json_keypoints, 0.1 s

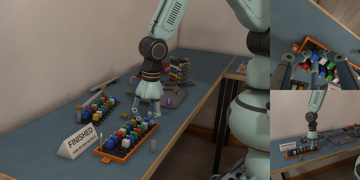R 302 280 38, 1 0 -100, -5 100 0, 17, tips 0 -16 146, 14 8 147, -15 9 146. Base. Camera -42 1105 465, 41 -85 -34, -89 -45 5
{"arm": {"points": [301.0, 279.4, 158.0, 302.8, 261.3, 37.9, 300.9, 298.6, 38.1], "thumb": [0.0, -15.8, 145.7], "index": [14.1, 8.3, 146.6], "middle": [-15.0, 9.3, 146.1]}, "base": [0.0, 0.0, 0.000]}

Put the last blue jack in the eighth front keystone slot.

{"arm": {"points": [301.8, 278.9, 158.0, 303.3, 259.5, 38.0, 301.4, 298.8, 38.0], "thumb": [0.0, -18.3, 145.7], "index": [16.2, 8.8, 146.6], "middle": [-17.1, 9.8, 146.1]}}
